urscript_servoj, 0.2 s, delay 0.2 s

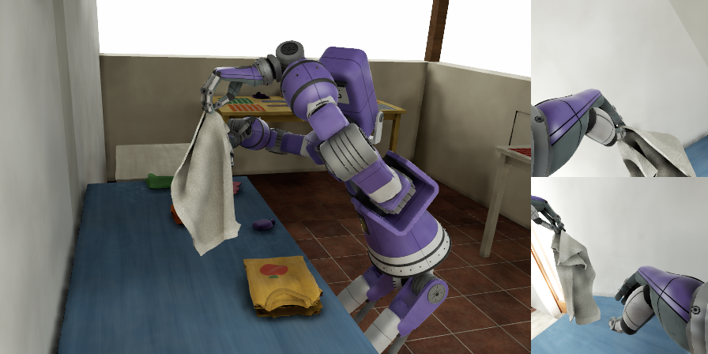R joints 83 74 -36 127 99 -37 49, 469 -115 1121, 1 83 -55, 95 17 26, 32, tips 15 23 124, 21 70 126, 4 70 125, -12 71 121. L joints 155 36 -70 101 65 -94 59, 538 108 1342, 50 0 -87, -87 0 -50, 0, tips 15 -44 123, 20 -57 126, 4 -53 124, -13 -49 122. Torso joints 375. Base. Camera 723 1220 1560, -27 -91 -32, -96 27 5
servoj([1.4472, 1.2868, -0.6321, 2.2131, 1.7315, -0.6401, 0.8557]) # right
rq_move(169) # right
set_thumb([0.015, 0.023, 0.124]) # right
set_index([0.021, 0.070, 0.126]) # right
set_middle([0.004, 0.070, 0.125]) # right
set_ring([-0.012, 0.071, 0.121]) # right
servoj([2.7047, 0.6338, -1.2198, 1.7569, 1.1281, -1.6403, 1.0260]) # left
rq_move(255) # left
set_thumb([0.015, -0.044, 0.123]) # left
set_index([0.020, -0.057, 0.126]) # left
set_middle([0.004, -0.053, 0.124]) # left
set_ring([-0.013, -0.049, 0.122]) # left
set_torso([0.375])
set_base([0.000, 0.000, 0.0000])

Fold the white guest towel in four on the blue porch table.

servoj([1.4488, 1.2842, -0.6333, 2.2125, 1.7285, -0.6417, 0.8579]) # right
rq_move(170) # right
set_index([0.021, 0.071, 0.125]) # right
servoj([2.7043, 0.6346, -1.2200, 1.7559, 1.1281, -1.6399, 1.0250]) # left
set_thumb([0.018, -0.067, 0.112]) # left
set_index([0.020, -0.038, 0.118]) # left
set_middle([0.005, -0.047, 0.121]) # left
set_ring([-0.013, -0.050, 0.122]) # left
set_base([-0.006, -0.069, 0.0001])
